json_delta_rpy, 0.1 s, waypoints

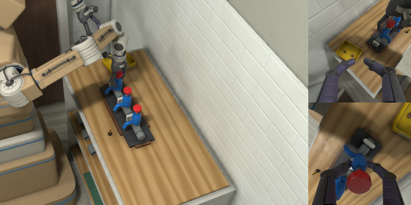R 495 -129 118, 0 0 -100, 83 56 0, 32, tips 0 -25 146, 0 24 146. L 476 93 224, 41 -41 -82, -71 -71 1, 20, tips 0 18 146, 0 -18 146. Base. Camera -43 -1396 1512, 34 58 -74, 91 -41 10

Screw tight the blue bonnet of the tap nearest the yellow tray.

{"right": {"position": {"x": 1.6, "y": 0.0, "z": -0.2}, "rotation": {"roll": 0.0, "pitch": -0.4, "yaw": -42.2}, "grip": 0.14, "thumb": {"thumb_x": 0.0, "thumb_y": 17.0, "thumb_z": -6.0}, "index": {"index_x": 0.0, "index_y": -24.1, "index_z": -9.0}}, "left": {"position": {"x": 0.1, "y": 0.4, "z": 0.1}, "rotation": {"roll": 0.0, "pitch": -0.1, "yaw": 0.2}, "grip": 0.15, "thumb": {"thumb_x": 0.0, "thumb_y": 0.1, "thumb_z": 0.0}, "index": {"index_x": 0.0, "index_y": -0.1, "index_z": 0.0}}}
